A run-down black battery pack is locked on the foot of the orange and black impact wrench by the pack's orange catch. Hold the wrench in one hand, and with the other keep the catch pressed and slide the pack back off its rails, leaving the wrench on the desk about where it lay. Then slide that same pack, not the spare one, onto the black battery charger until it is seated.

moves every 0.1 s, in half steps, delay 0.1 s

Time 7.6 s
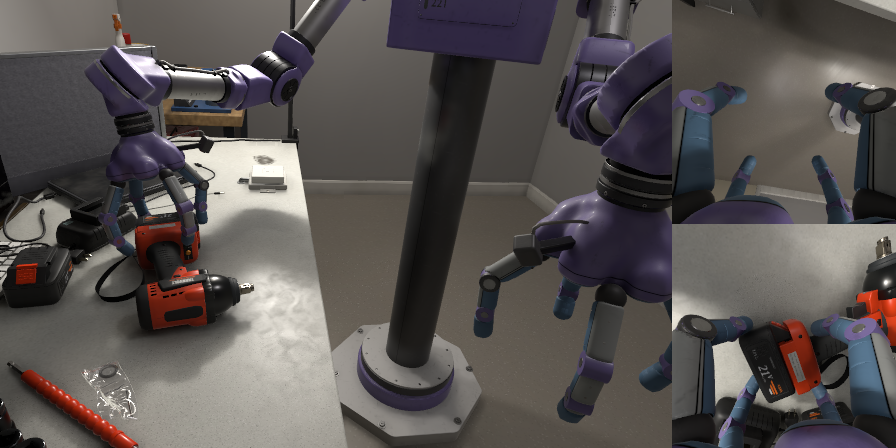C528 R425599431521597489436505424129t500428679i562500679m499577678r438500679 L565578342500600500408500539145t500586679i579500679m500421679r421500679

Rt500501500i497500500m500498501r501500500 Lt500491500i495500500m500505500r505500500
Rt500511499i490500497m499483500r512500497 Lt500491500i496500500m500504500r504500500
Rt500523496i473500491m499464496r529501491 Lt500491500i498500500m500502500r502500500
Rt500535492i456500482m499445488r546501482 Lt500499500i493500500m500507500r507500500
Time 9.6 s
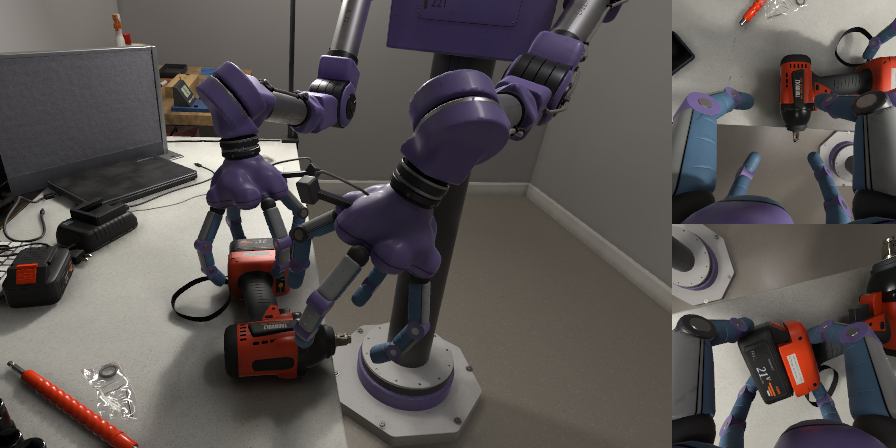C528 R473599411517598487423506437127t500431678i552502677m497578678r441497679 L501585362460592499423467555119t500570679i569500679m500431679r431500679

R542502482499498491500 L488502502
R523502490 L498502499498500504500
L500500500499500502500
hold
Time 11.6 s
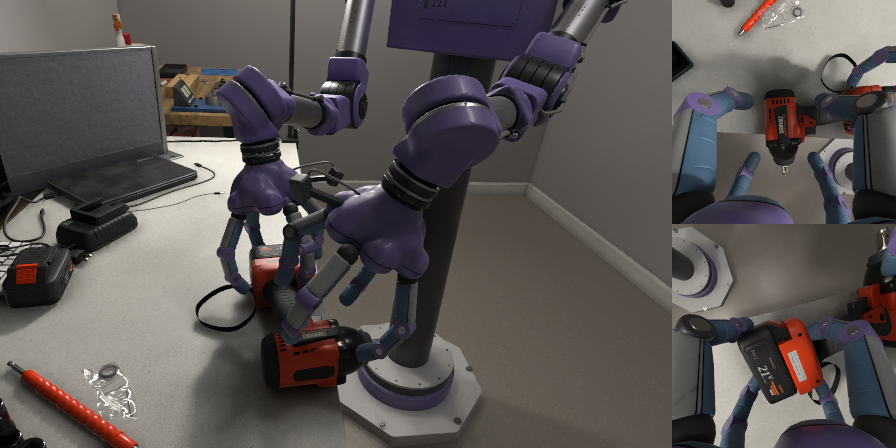C528 R481599408519597487423507436127t500431678i555498678m505577678r444500678 L499586363458591498424465555119t500570679i569500679m500431679r431500679

hold
hold
hold
hold
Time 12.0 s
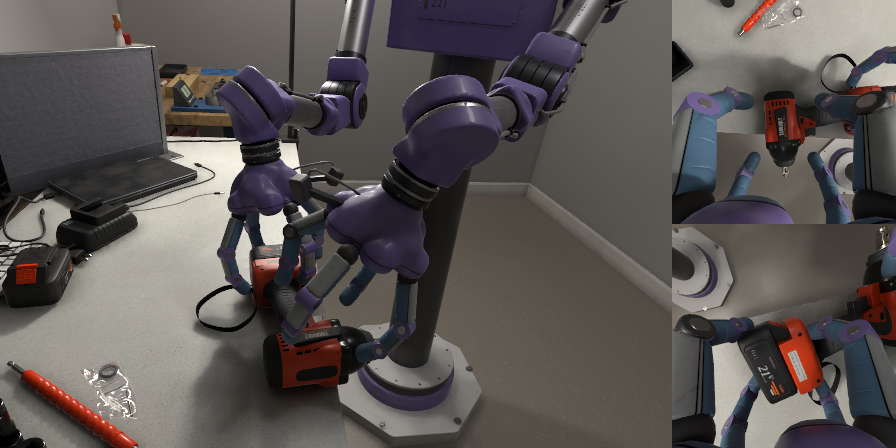C528 R481599408520597487424507436127t500431678i555498678m506577678r445500678 L499586363458591498424465555119t500570679i569500679m500431679r431500679

hold
hold
hold
hold
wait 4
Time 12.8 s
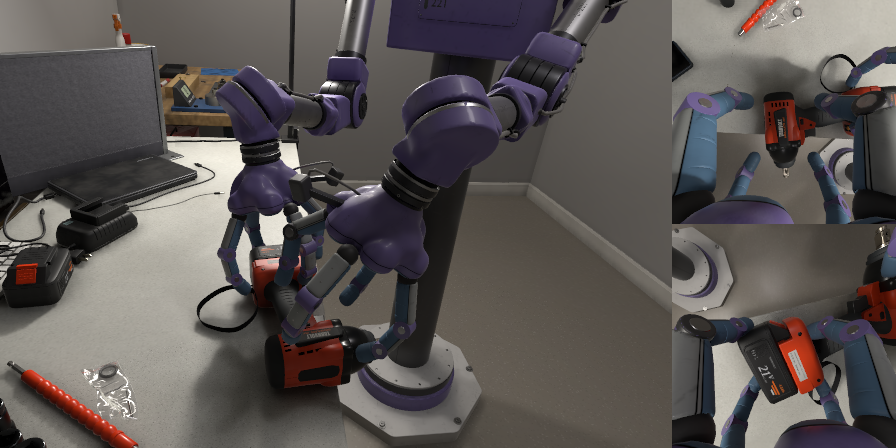C528 R481599408520597487424507436127t500431678i556498678m507577678r445500678 L499586363458591498424465555119t500570679i569500679m500431679r431500679

hold
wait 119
R493502501502508496500
R493502501502510496500
R492500503501512498500t500537490i451503478m492442484
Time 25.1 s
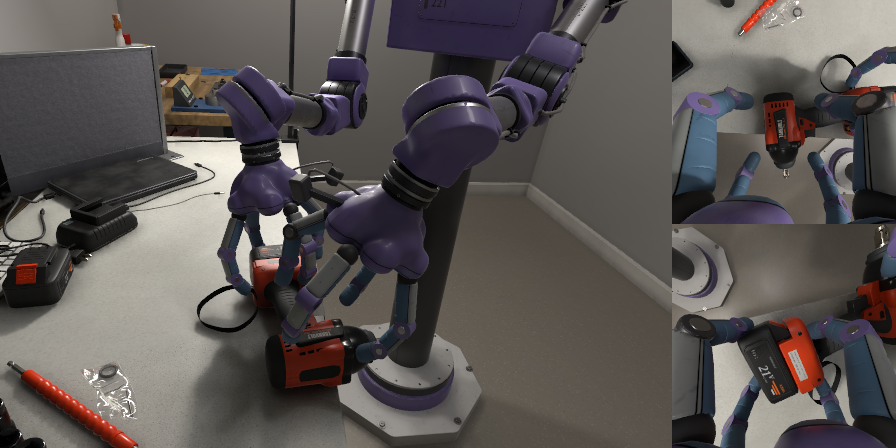C528 R481599408520597487423507436127t500431678i556497678m508577678r446501678 L499586363458591498424465555119t500570679i569500679m500431679r431500679

R491500505501514498500
R491500507502514496500
R491500507502514496500
hold
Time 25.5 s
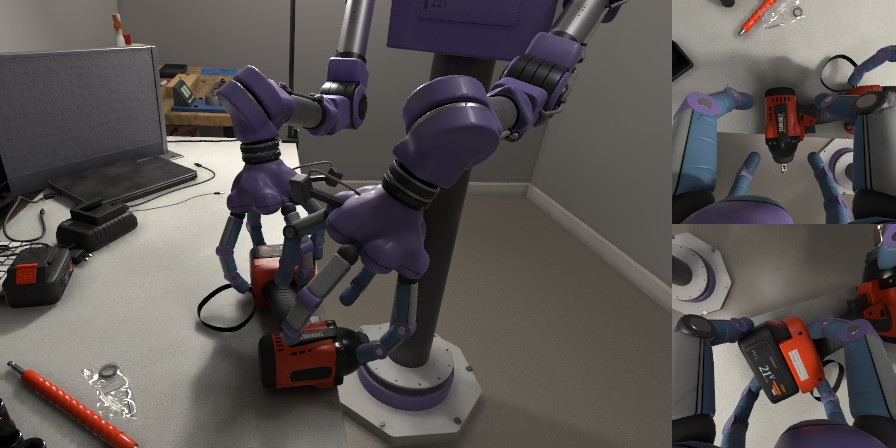C528 R480599409519597486420507440127t500431678i557497679m509577678r446501678 L499586363458591498424465555119t500570679i569500679m500431679r431500679

hold
hold
hold
hold
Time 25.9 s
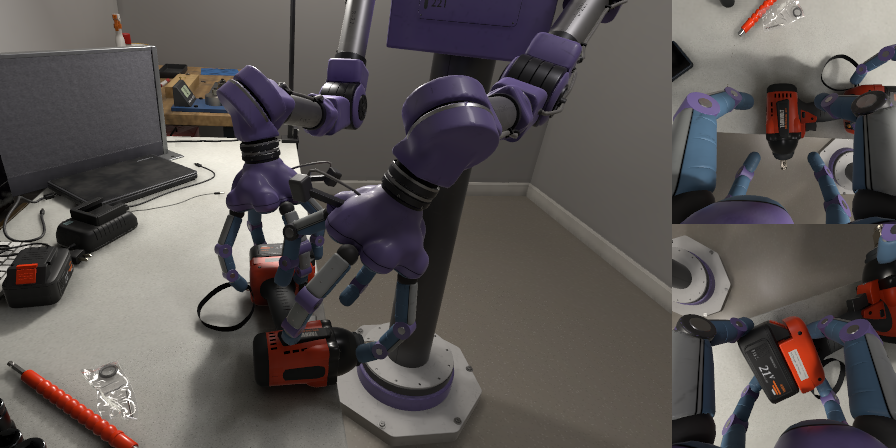C528 R480599409519597485418507443127t500431678i557497679m508577678r446501678 L499586363458591498424465555119t500570679i569500679m500431679r431500679

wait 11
Rt500535491i454503480m492445486r543499481
Rt500520497i475503493m492463495r522499494
Rt500498501i508503501m492491501r489499501
Rt500488501i525503500m491505501r472499501
Rt500487500i528504499m490506501r469500500
Rt500489499m491507500
Rt500496499i508500499m496504500r492500499
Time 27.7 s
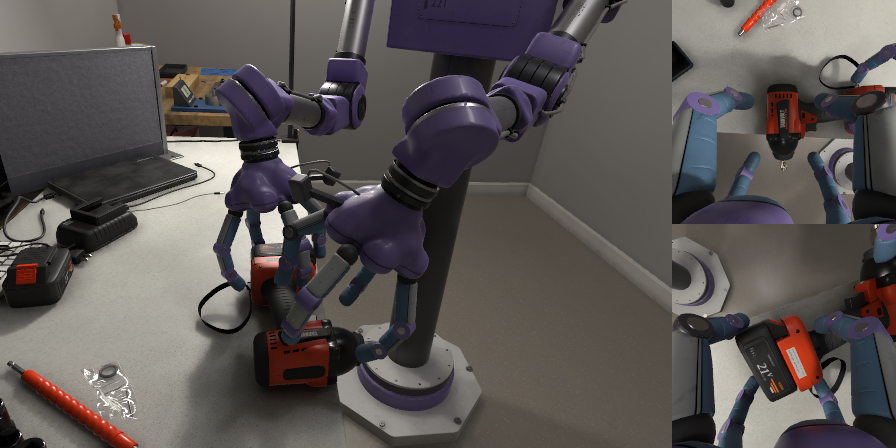C528 R479599409519597485418507443139t500421679i575500679m502580679r425500680 L499586363458591498424465555119t500570679i569500679m500431679r431500679

Rm500501500
Rt500502500m502499500r502500500 L500500500
R500500500
R500494500m501499500 L498506499
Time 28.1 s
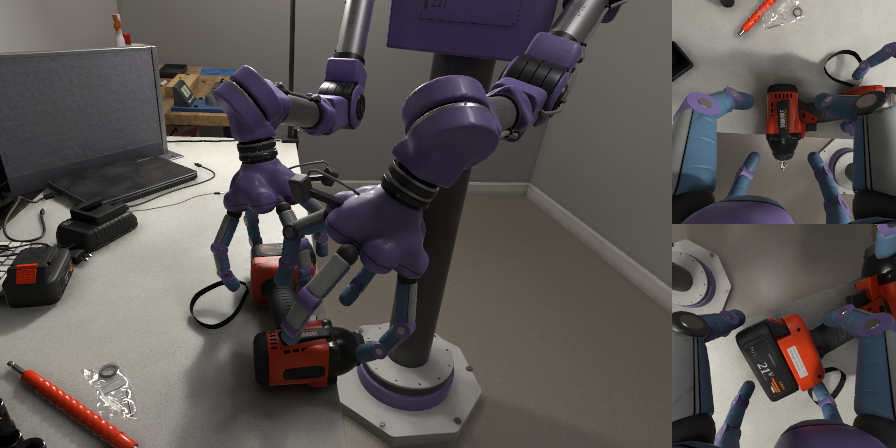C528 R479600410520597485417508444146t500417678i583500678m499583679r417500678 L499586363458591498424465555119t500570679i569500679m500431679r431500679

R497482503 L494522500500500496500
R491462505 L489540500499500491500
R482440508496504498500 L482556501498500488500
R475428509487510495500 L480564501496498490500
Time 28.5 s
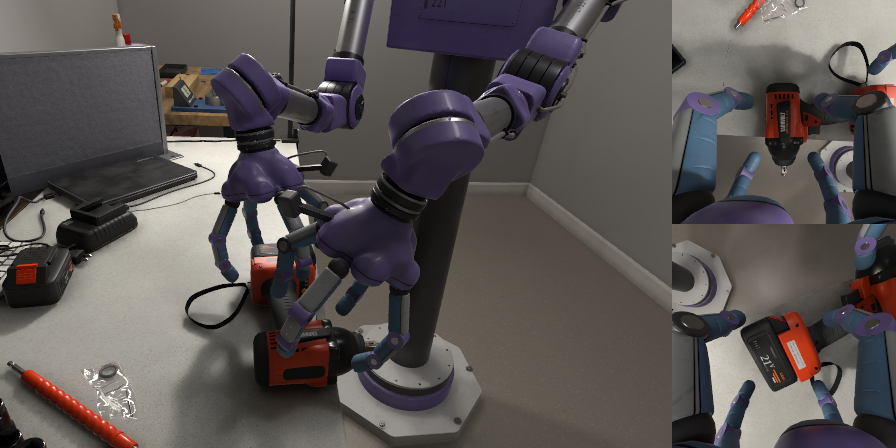C528 R478594410520597485417508445145t500418678i583500678m500582679r417500679 L497592363461592498422469555119t500570679i569500679m500431679r431500679

R469430513474518489500 L479556498494498493500
R469438518463528485500 L483542500495500496500t500490500i490500500m500510500r510500500
R470448525458538481500 L490528498t500488500i488500500m500512500r512500500
R471458534460544482500t500504500i494500500m500495500r506500500 L494516500498500499500t500488500i488500500m500512500r512500500
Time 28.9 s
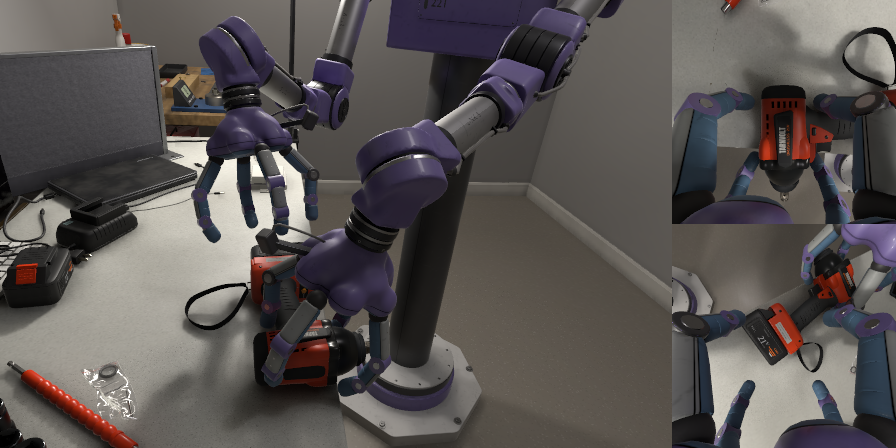C528 R472579412522590462410504458145t500418678i583500678m500582679r417500679 L494603363466594496421474555111t500565679i565500679m500435679r434500679

R467466543464548483500 L497506497t500488500i488500500m500512500r498500500
R463472548464548487500t500504500i494500500m500495500r506500500 Lt500501500i487500500m500513500
R457474552466544493500i495500500m500495500r505500500 L500500500t500492498i487500497m500513497r517500497
R458472554467538497500t500502500m500496500 Lt500479493i472500490m499528490r540500488
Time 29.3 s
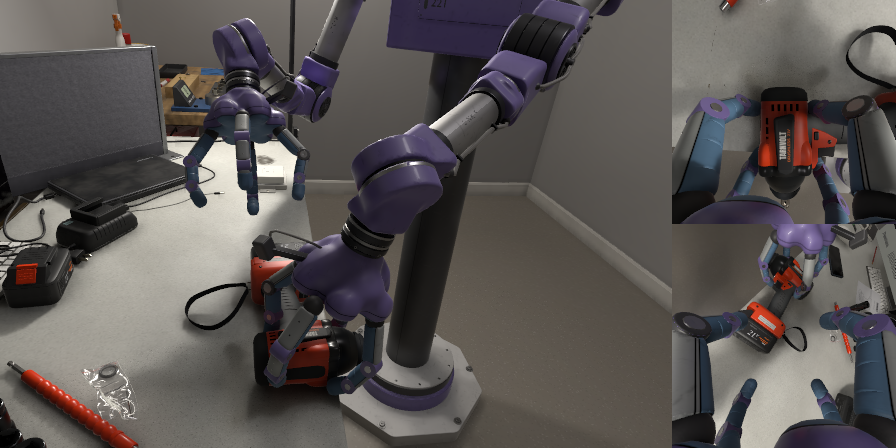C528 R464572420513574434401507489136t500422678i577500678m500578679r423500678 L493604362466594495421474555091t500557679i554500680m500447680r434500679

R467466554466532503500 Lt500466487i458501480m498540481r555499478
R478464547469522507500t500504500 L499502502t500467486i457502479m496539481r553500477
R491470533476512505500t500504500i493500500m500493500r507500500 Lt500468487r552501478
R497480518485504505500i499500500m500499500r501500500 Lm494538483r550501480
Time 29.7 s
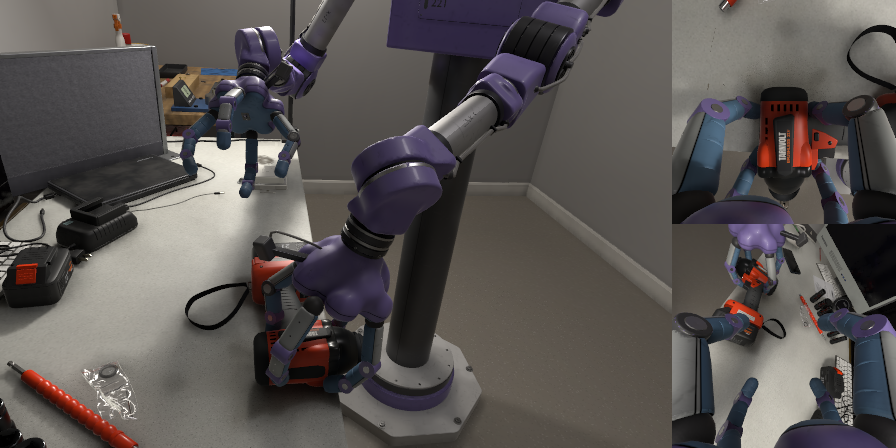C528 R458564430497558419400505508130t500425678i575500678m500574679r426500678 L493604363466594494421475555083t500553678i551498678m503451677r441499678

R501490507r499500500 L502500501i458504481r550502480
R499498502497500501500
Li458505480m493539482
hold
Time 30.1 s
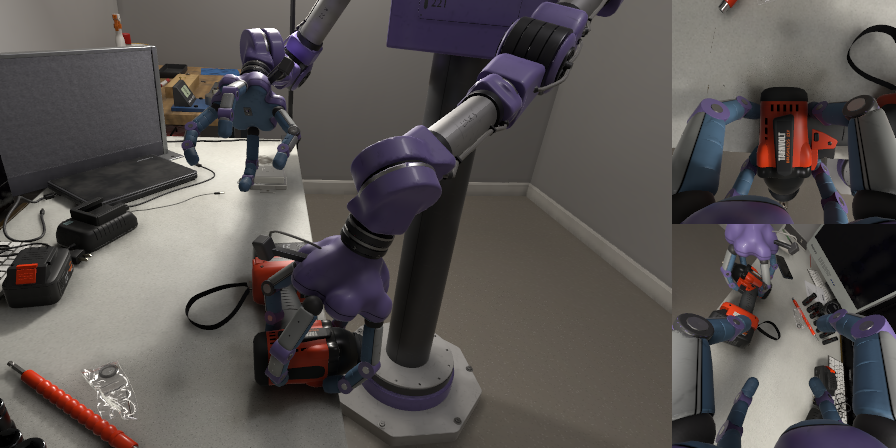C528 R458562432495554416400504509127t500427678i573500678m500573679r427500679 L493604362466594494421475556083t500553677i551498678m503450677r441499678

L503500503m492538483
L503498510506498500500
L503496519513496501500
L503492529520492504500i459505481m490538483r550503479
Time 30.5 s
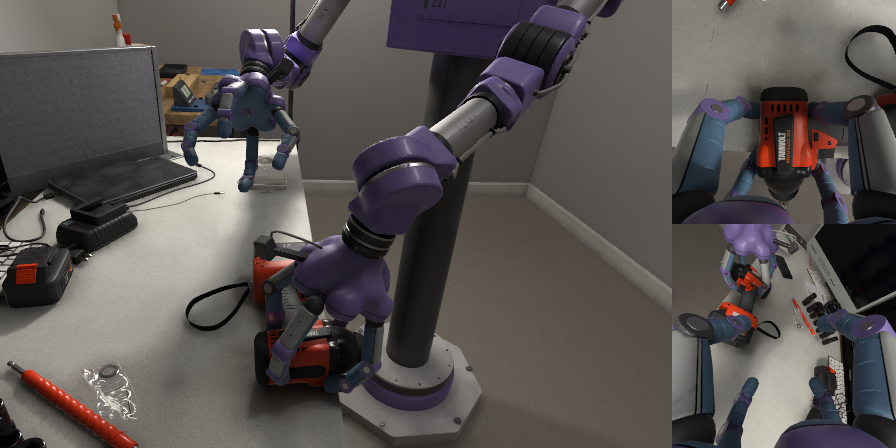C528 R458562432495554416400504508127t500427678i573500678m500573679r426500678 L493604363466594495421474555083t500553678i552499678m503450677r441499678

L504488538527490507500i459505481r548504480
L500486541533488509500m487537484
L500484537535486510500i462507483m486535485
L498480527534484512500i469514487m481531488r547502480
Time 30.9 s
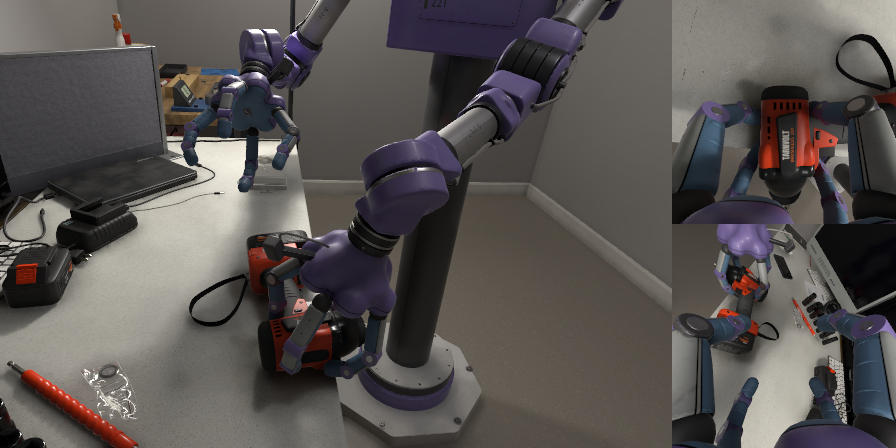C528 R458562432495554416400504508127t500427678i573500678m500573679r426500678 L494605370463593504418465545079t500554678i544492675m508456674r443501678

R502502501 L498480521533482514500i467508485m492532486r546498480
R502506496 L496482516533480514500m491530488
R503514493 L495484511531480513500i468510485m489528489r544496481
R506522485 L493484506530480517500r542499482
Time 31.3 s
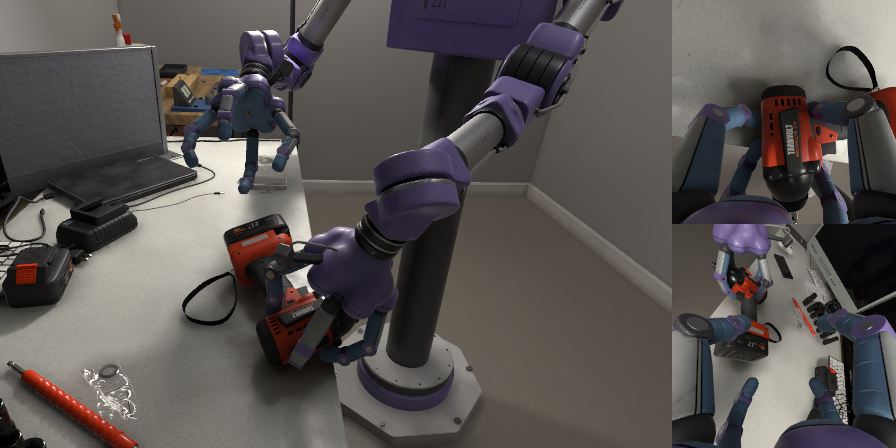C528 R458563431495554416400504508127t500427678i573500678m500573679r426500678 L493604374456589512415455527074t500553678i543491675m513460671r446501678

R506530481 L494484500528478516500
R508532480 L496486494526476515500
R508530481 L494486489524474516500
R507520488 L498478484523476518500
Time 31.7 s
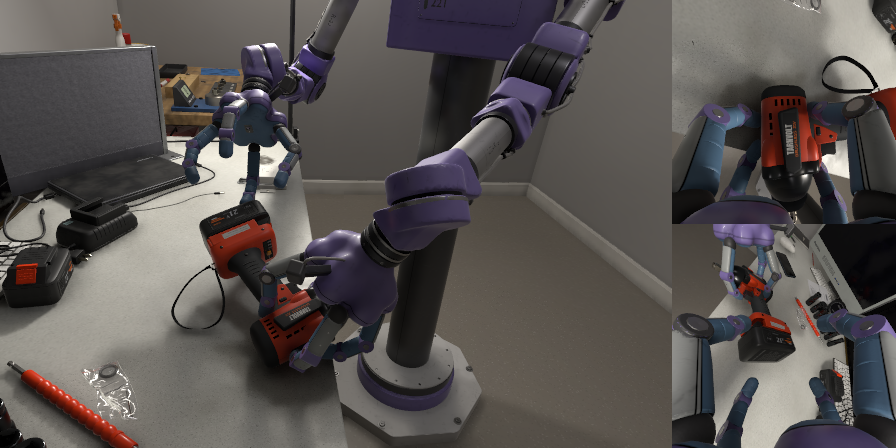C528 R459569427495554416400504508127t500427678i573500678m500573679r426500678 L491603373448584514416447507074t500553678i543490675m513460671r447501678

R503510493 L500480483521478517500
R501504498 L502484486516484513500
L503490493513490510500
R502502501 L503490497
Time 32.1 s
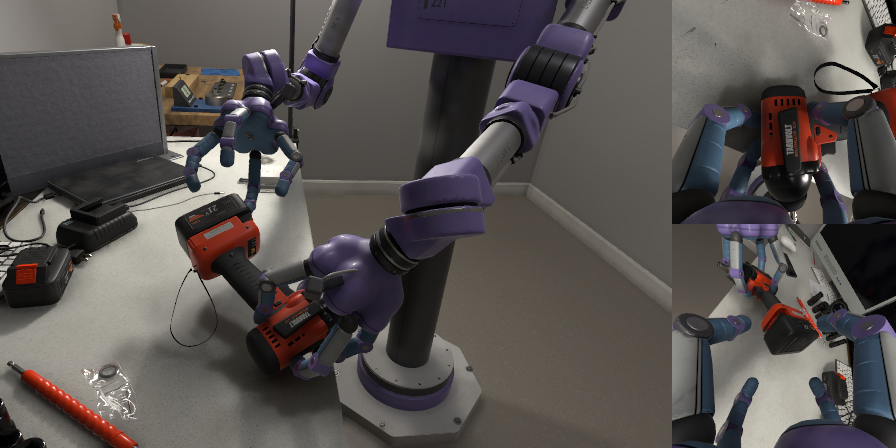C528 R460571425495554416400504508127t500427678i573500678m500573679r426500678 L490601370442580512419442491074t500553678i543490675m514460672r447500678

L502488501509500510500
L503490503511500511500
L504490502511500511500
L504490502511500511500
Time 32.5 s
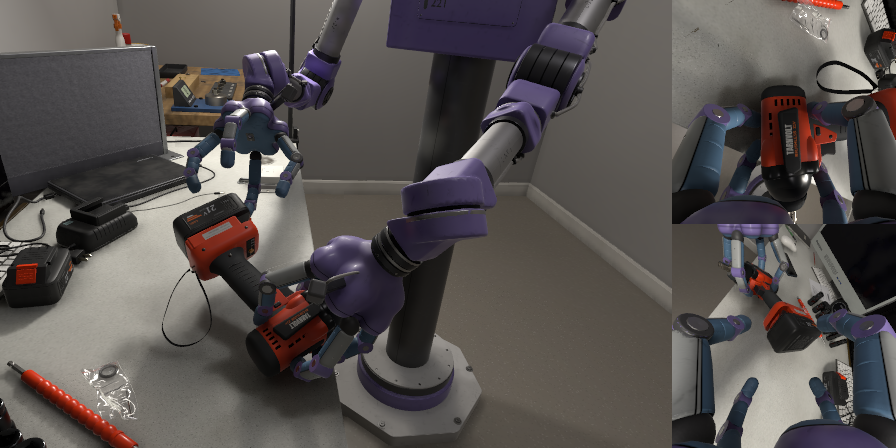C528 R460572425495554416400504509127t500427678i573500678m500573679r426500678 L490601369440579512420441489074t500553678i543490675m514460672r447500678

hold
L503490503509500510500
hold
hold
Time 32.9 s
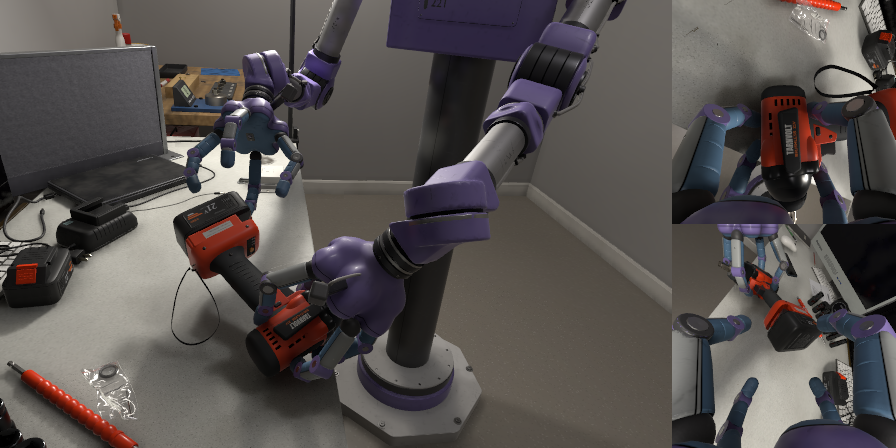C528 R460572425495554416400504509127t500427678i573500678m500573679r426500678 L490601369439578513420440489074t500553678i543490675m514460672r447500678

hold
hold
L502490505
hold
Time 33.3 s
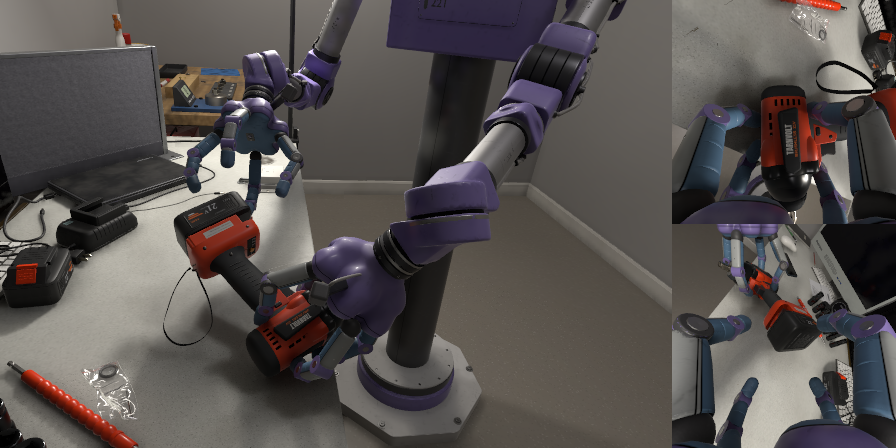C528 R460572425495554416400504509127t500427678i573500678m500573679r426500678 L490601369439578513420440489074t500553678i543490675m514460672r447500678

hold
hold
hold
hold
R497500490504502495500
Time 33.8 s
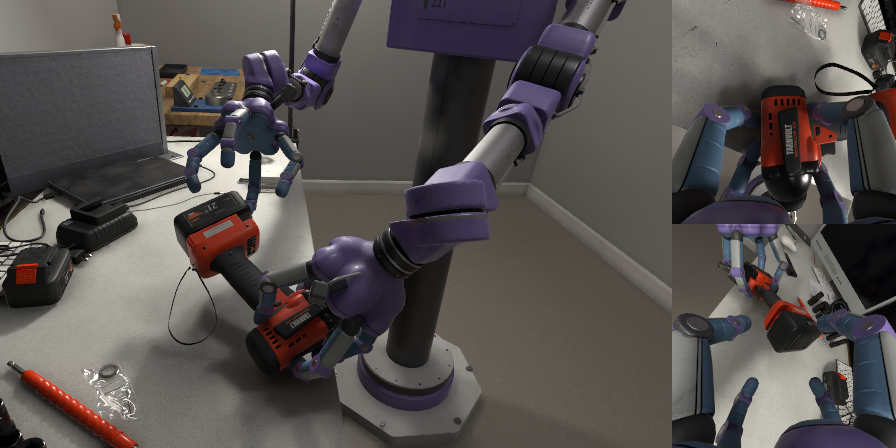C528 R460572425495554416400504509127t500427678i573500678m500573679r426500678 L490601370439578513420440489074t500553678i543490675m514460672r447500678

R496502479510504491500
R495502465515508485500
R496504457518510482500
R497510455517508485500
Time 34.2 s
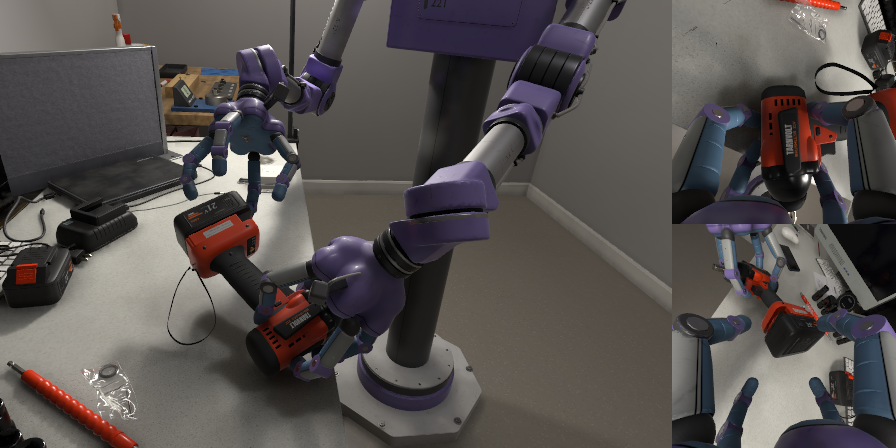C528 R459572421496560420401510512127t500427678i573500678m500573679r426500678 L490601370439579513420440489074t500553678i543490675m514460672r447500678

R497516460513504490500
R499522465
R500524468t500506500i494500500m500494500r506500500
R501522477500500500500t500512500i488500500m500488500r512500500
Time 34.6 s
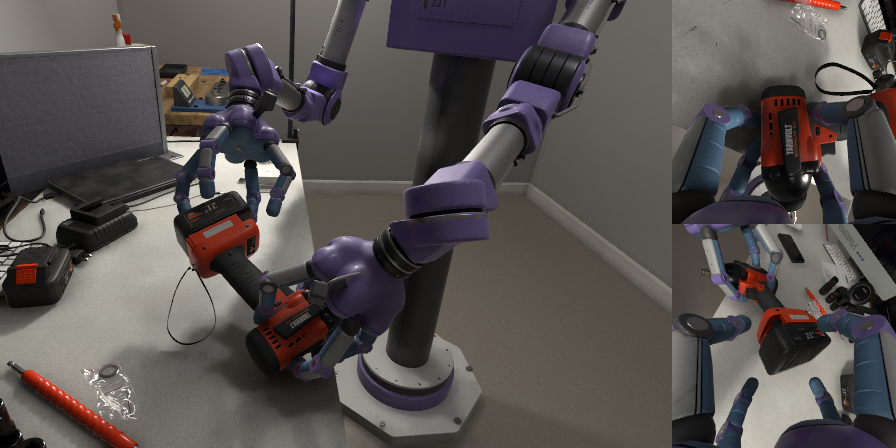C528 R459577412499567426403517517127t500427678i573500678m500573679r426500678 L490601370439579513420440489074t500553678i543490675m514460672r447500678

R500514483t500512500i488500500m500488500r512500500
Rt500512500i488500500m500488500r512500500
R501502498t500511500i488500500m500488500r512500500
Rt500511500i489500500m500488500r512500500
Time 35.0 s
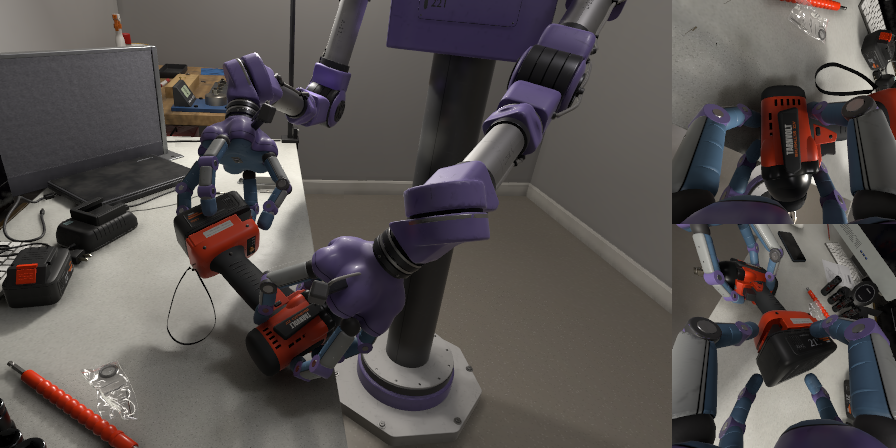C528 R459579409499567426403517517099t500441678i560500678m500560679r439500679 L490601370439578513420440489074t500553678i543490675m514460672r447500678

Rt500511500i498500500m500488500r512500500
Rt500511500i503500500m500488500r511500500
Rt500501500m500500499r511500500 L503488503
Rt500498500m500500499r512500500 L503488503511500511500
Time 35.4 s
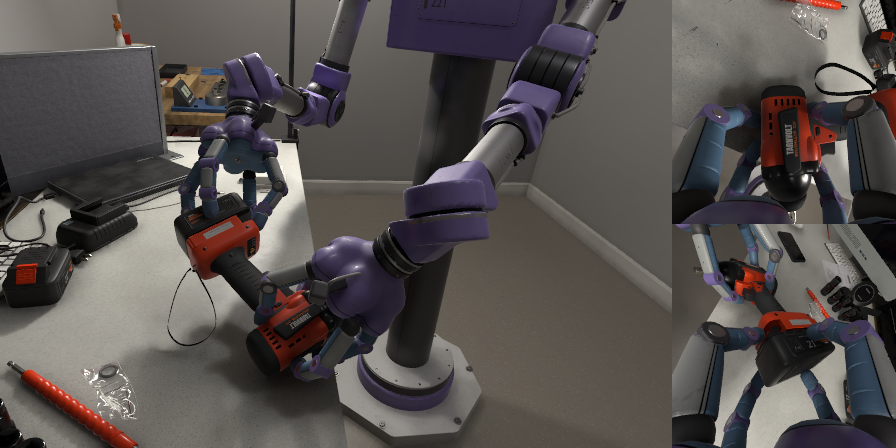C528 R459579409499567426403517517081t500451680i557500679m500551680r453500679 L490601370440579513420441489074t500553678i544490675m514460671r447500678

Rt500503499i498500500m500495498r501500500
Rt500516495i480500495m499477493r515500493
Rt500529489i462500487m499461484r530500484
Rm500461484
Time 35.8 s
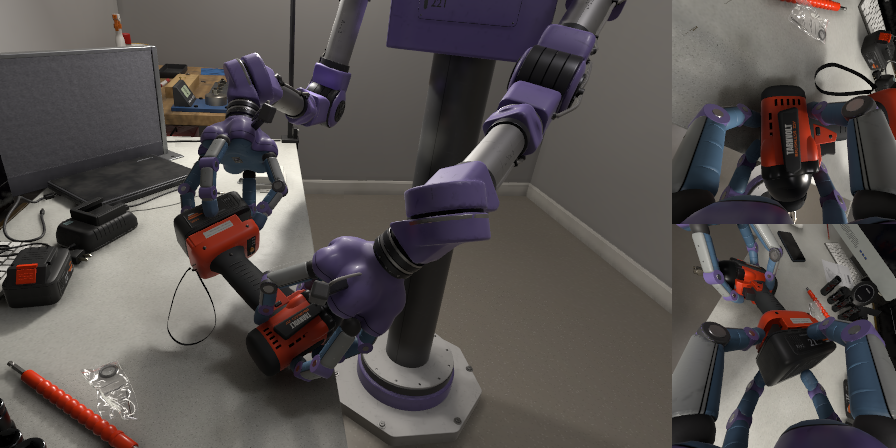C528 R459579409498567426403516517080t500451679i556500678m500551679r460500678 L490601370439578513421440489074t500553678i544490675m514460671r447500678

Rt500527489i464500487m500460483
Rt500528489i464500487m501461484r530500485
Rt500529488i463500486r531500484
hold
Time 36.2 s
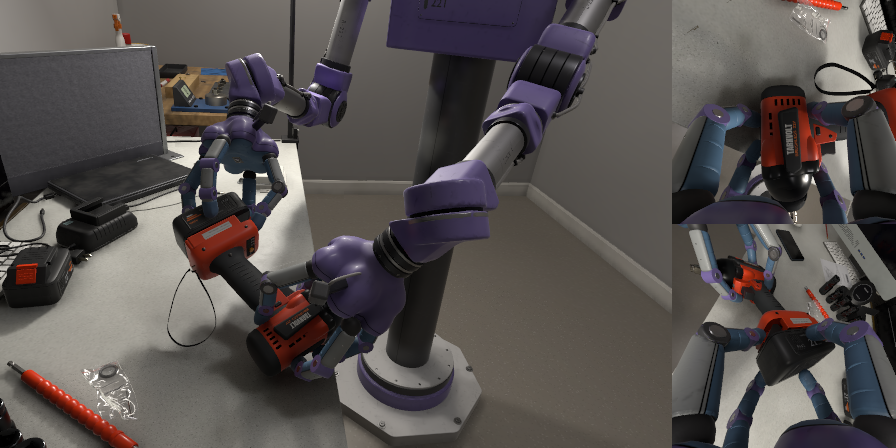C528 R458579409497567426403515518076t500452679i555500679m499547677r461500678 L490601370440579513420441489074t500553678i543490675m514460671r447500678

Ri462500485r532499483
Rt500529487i461499484m502461483r533498482
hold
Rt500531486i459499482m502460482r535498480
hold
Rt500532485i457499481m501459481r537498479
R501500503501502498500
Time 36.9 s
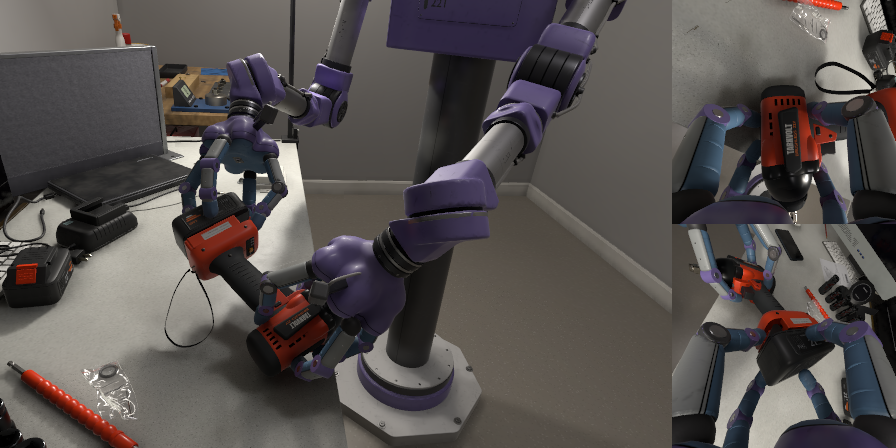C528 R458579409496567426403515518074t500453679i554500679m500546677r461500678 L490601370440579513420441488074t500553678i543490675m514460671r447500678

R502498505499508502500t500534484i456499479m501458480r539498477
R506496507499510502500i455499479m501457480r539497476
R509496510499510502500 L503490503509498510500
R513496512m501461482r540496476 L504490502509494510500
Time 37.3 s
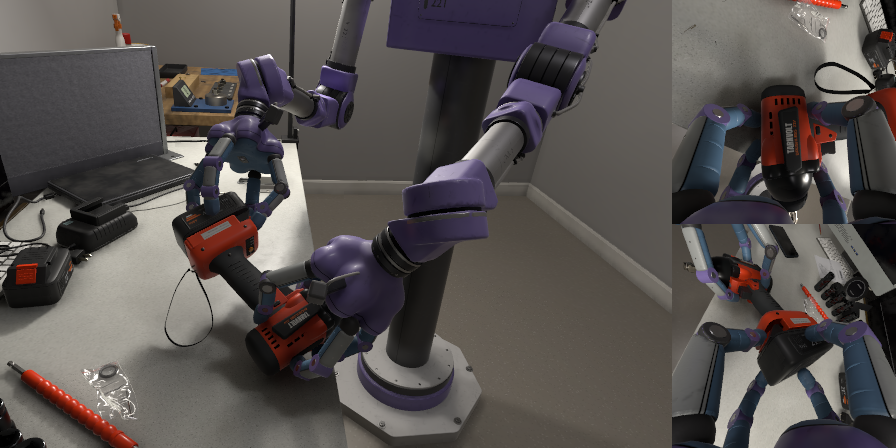C528 R459579410490566425404512523070t500453678i553500679m500543676r461501678 L490601370440579514420441489073t500553678i544490675m514460671r447500677

R516496513499504497500 L504492502507494509500
R518494514r540496475 L503492499508492507500i465509483
R521492513 L502490496508488507500
R521494513 L502492496508488507500i464508482m482529489r538504484
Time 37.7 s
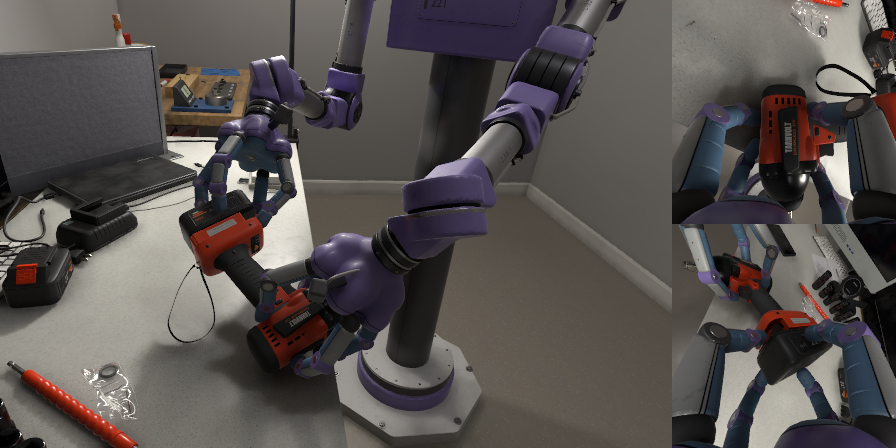C528 R461579412486565425404511527068t500454678i552500678m500542676r461501678 L490601371441579514419442488073t500552678i545491676m517459671r450497677

R521494513i456499478m501463483r541495474 L500494496509486506500t500471488m480530489r537506485
R516494509 Lt500471488i464509483m482529490r538504484
hold
hold
